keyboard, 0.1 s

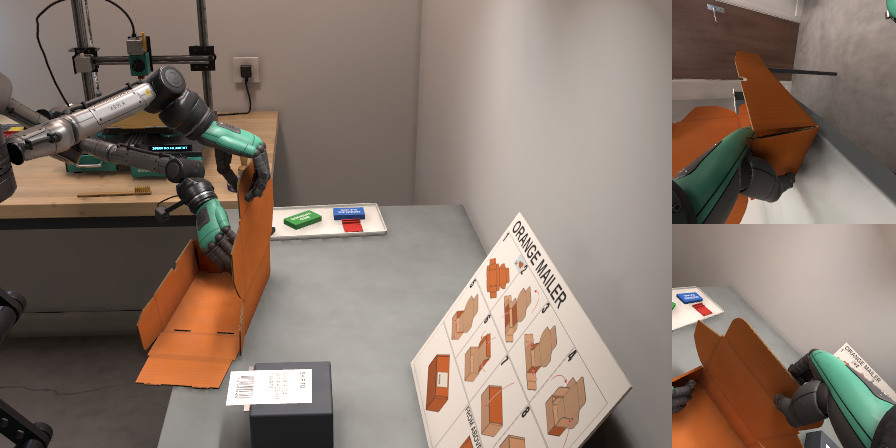R -148 474 1176, 11 99 -1, 97 -11 21, 0, tips 16 39 122, 20 53 125, 4 48 123, -12 44 118, -27 61 108. L -187 690 1327, 70 71 1, 9 -10 99, 9, tips 16 -37 124, 21 -61 125, 4 -61 124, -12 -59 120, -27 -61 109. Base. Camera 1571, 0 41 91, 100 1 0

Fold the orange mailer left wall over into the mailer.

R> a1 r1 thumb 2 -8 3 index 0 6 2 middle -1 4 2 ring 0 1 0 L> r1 x9 thumb 1 -5 -4 index 0 3 -2 middle 1 2 -1 ring 0 1 1
